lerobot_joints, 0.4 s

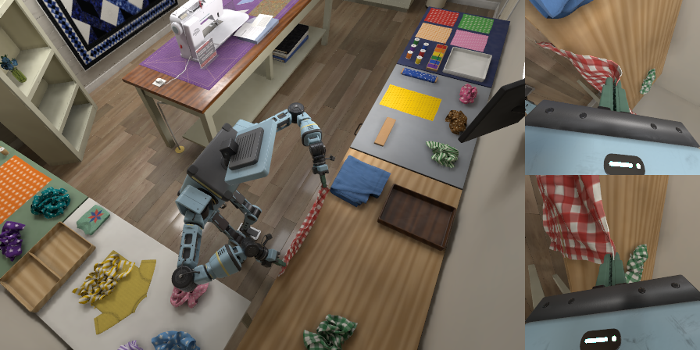R joints 110 69 -77 128 -123 64 -40, 542 -267 170, 69 18 -70, 68 19 71, 2. L joints 119 68 -87 118 88 -48 95, 545 233 169, 49 -50 -71, 50 -51 70, 2. Torso joints 374. Base. Camera 768 -647 1576, -33 46 -82, 87 49 -8
{"right_j1.pos": 110.1, "right_j2.pos": 69.0, "right_j3.pos": -77.1, "right_j4.pos": 128.3, "right_j5.pos": -123.3, "right_j6.pos": 63.7, "right_j7.pos": -39.9, "right_grip.pos": 2, "left_j1.pos": 119.0, "left_j2.pos": 68.5, "left_j3.pos": -87.3, "left_j4.pos": 117.6, "left_j5.pos": 87.7, "left_j6.pos": -47.6, "left_j7.pos": 94.7, "left_grip.pos": 2, "t1.pos": 374.3, "forward.pos": 0.0, "left.pos": 0.0, "turn_left.pos": 0.0}

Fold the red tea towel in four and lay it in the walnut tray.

{"right_j1.pos": 109.4, "right_j2.pos": 64.3, "right_j3.pos": -76.9, "right_j4.pos": 120.0, "right_j5.pos": -123.1, "right_j6.pos": 61.9, "right_j7.pos": -43.6, "right_grip.pos": 1, "left_j1.pos": 117.6, "left_j2.pos": 63.3, "left_j3.pos": -86.5, "left_j4.pos": 109.0, "left_j5.pos": 89.5, "left_j6.pos": -47.3, "left_j7.pos": 90.6, "left_grip.pos": 2, "t1.pos": 374.0, "forward.pos": 0.0, "left.pos": 0.0, "turn_left.pos": 0.0}
